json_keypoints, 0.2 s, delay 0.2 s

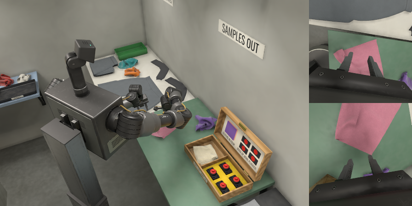R 588 -81 106, 20 5 -98, 80 57 19, 46. L 589 166 107, 21 0 -98, 80 -57 17, 45. Base. Camera -523 -954 1376, 59 53 -61, 61 -79 -9
{"right": {"points": [563.5, -87.0, 223.8, 561.5, -99.6, 100.1, 613.8, -62.2, 112.8]}, "left": {"points": [564.3, 165.7, 223.9, 615.2, 147.1, 112.0, 562.9, 184.3, 101.0]}, "base": [0.0, 0.0, 0.000]}

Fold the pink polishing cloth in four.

{"right": {"points": [589.4, -82.7, 223.1, 581.2, -97.1, 99.8, 633.3, -58.3, 109.3]}, "left": {"points": [596.5, 165.1, 223.1, 639.2, 144.0, 108.2, 589.2, 184.9, 100.5]}, "base": [-0.1, 0.0, 0.000]}
